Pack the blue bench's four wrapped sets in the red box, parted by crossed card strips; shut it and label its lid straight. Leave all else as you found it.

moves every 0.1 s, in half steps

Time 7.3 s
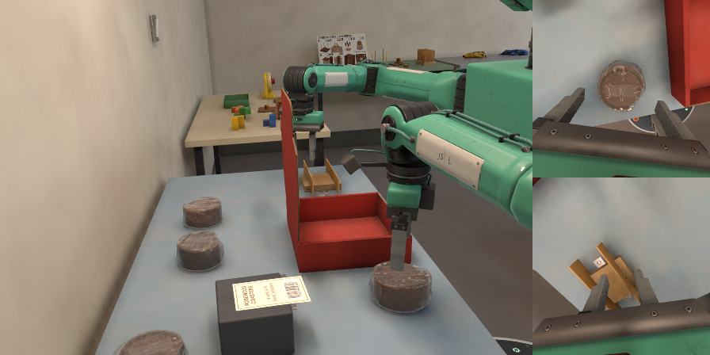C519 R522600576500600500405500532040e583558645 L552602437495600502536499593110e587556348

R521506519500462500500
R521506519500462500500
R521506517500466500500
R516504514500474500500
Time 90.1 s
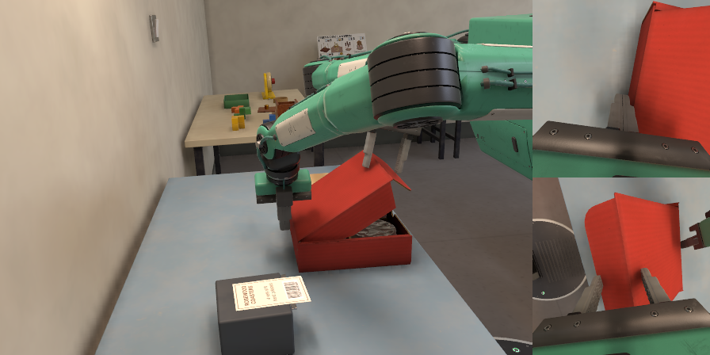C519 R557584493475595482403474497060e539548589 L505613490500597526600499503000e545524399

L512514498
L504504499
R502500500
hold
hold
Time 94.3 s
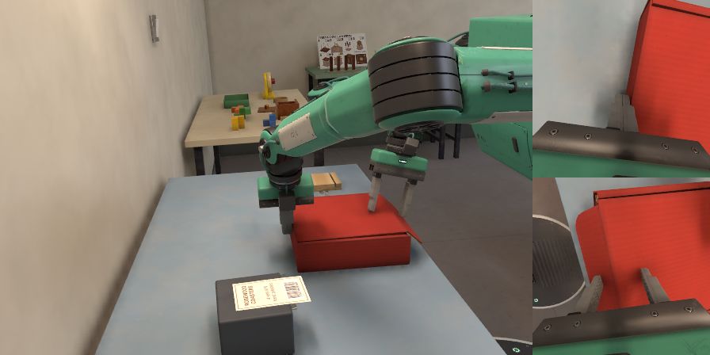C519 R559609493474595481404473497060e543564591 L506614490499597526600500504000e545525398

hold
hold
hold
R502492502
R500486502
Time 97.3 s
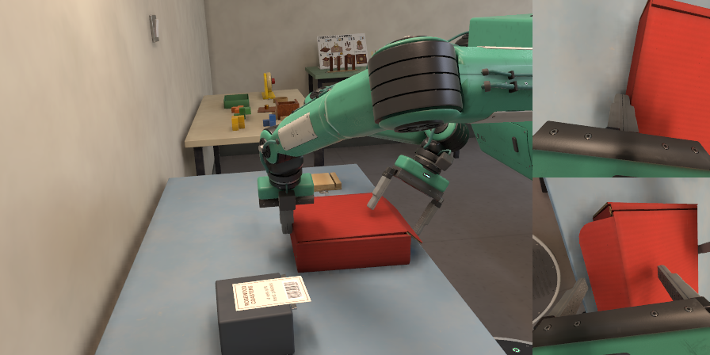C519 R562612489445581481418443497109e539565575 L506614490499597526600500504000e545525398

R496504501
R498502500
hold
hold
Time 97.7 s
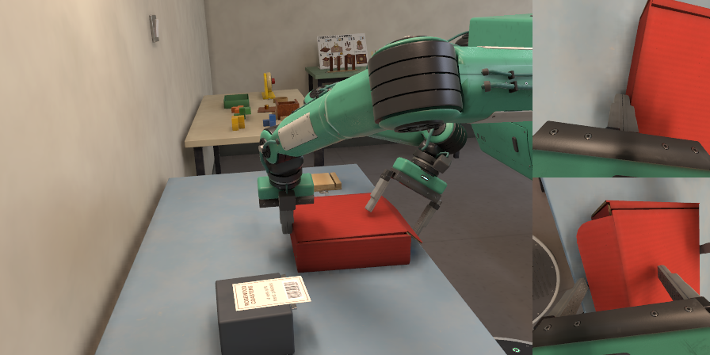C519 R561613489445581481418443497109e539565575 L506614490499597526600500504000e545525398

hold
R500498500
R496496501
R490494500
R488492500
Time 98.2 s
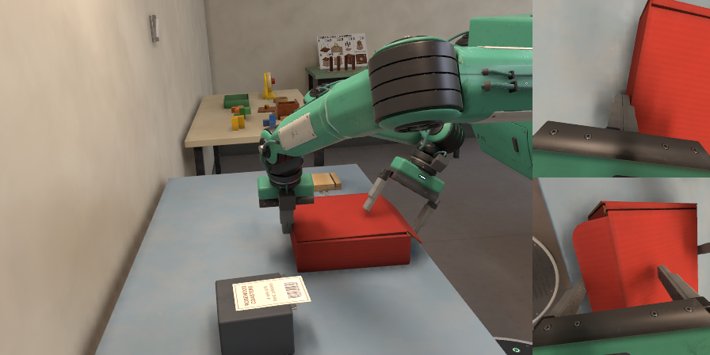C519 R559613489445581481418443497109e539564576 L506614490499597526600500504000e545525398

R488488500
R488482500
R490474500
R492470501
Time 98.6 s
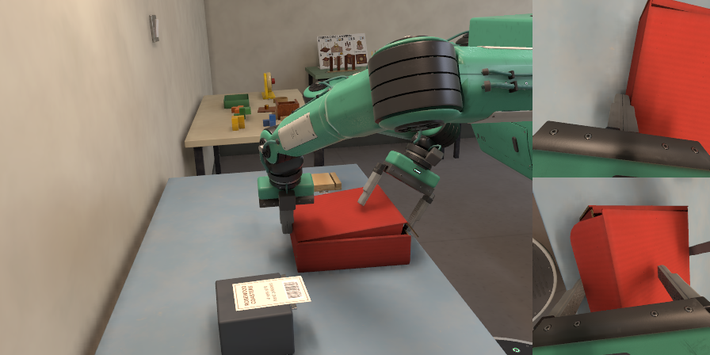C519 R557609489445581481418443497110e539561577 L506614490499597526600500504000e545525398

R494468501
R496466501
R496464499
R496466499
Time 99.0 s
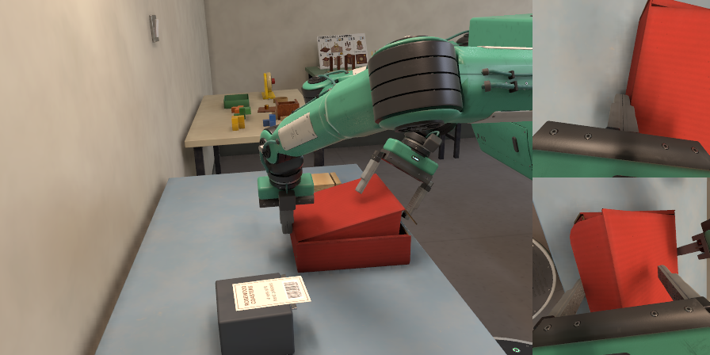C519 R556602489445581481417444497110e538558578 L506614490499597526600500504000e545525398

R496466501
R496466501
R498472500
R500482500
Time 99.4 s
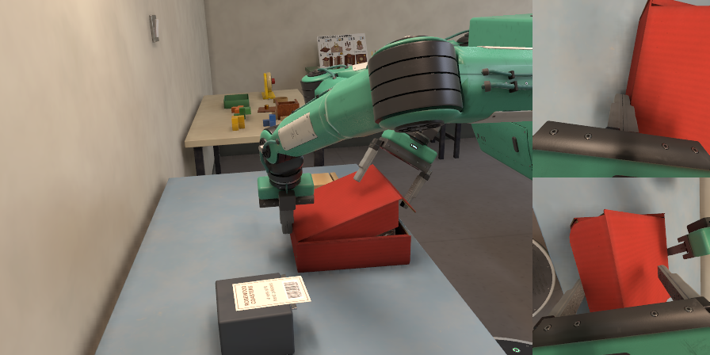C519 R555596489445581481417444497110e537554578 L506614490499597526600500504000e545525398

R500490500
hold
hold
hold
R510496500
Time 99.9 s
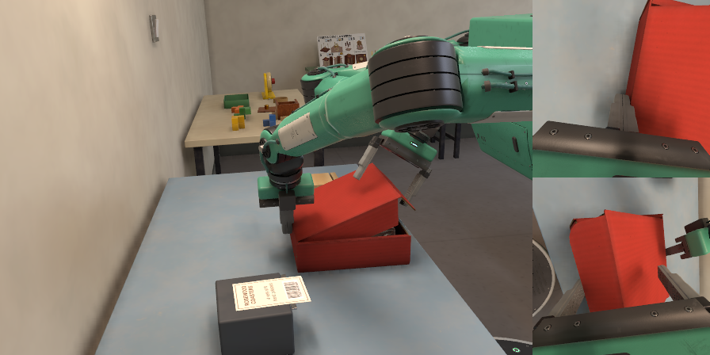C519 R555595489445581481418444497110e537553578 L506614490499597526600500504000e545525398

R520492501499500496492e497490496
R531486503500500490500e495472495
R534484509501500484492e496460503
R528488514502500473492e502478528
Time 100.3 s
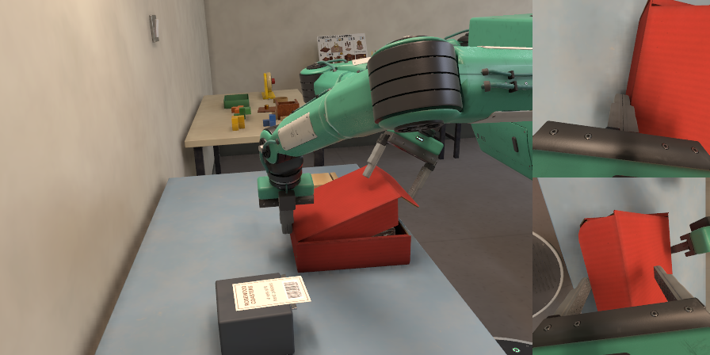C519 R560593489450585482414449497098e536548576 L506614490499597526600500504000e545525398

R517492520501500465492e511496555
R499500520501500465492e516510564
R486506516499500470492
R479514509501500480492
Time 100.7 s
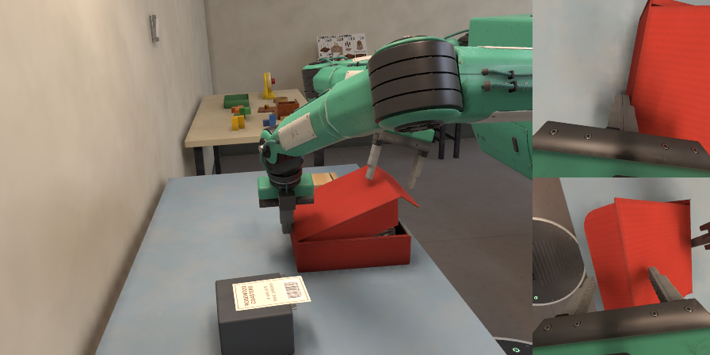C519 R560593493472594482404471497082e539549587 L506614490499597526600500504000e545525398

R478516503501500492492
R478518499500500498492
R476518500500500500492
R478520499500500502492
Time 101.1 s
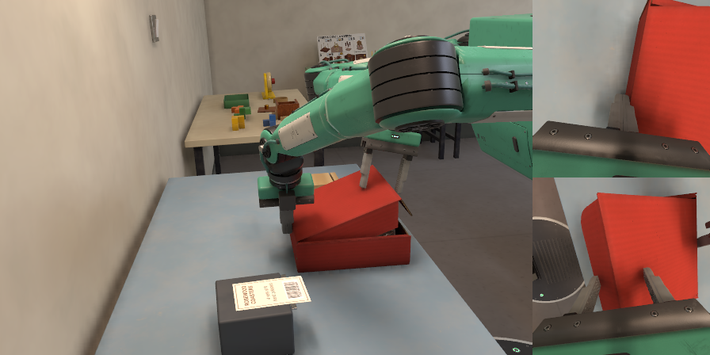C519 R555596494476595482403475497067e540551591 L506614490499597526600500504000e545525398

R482520501500500502493
R490512500
hold
hold
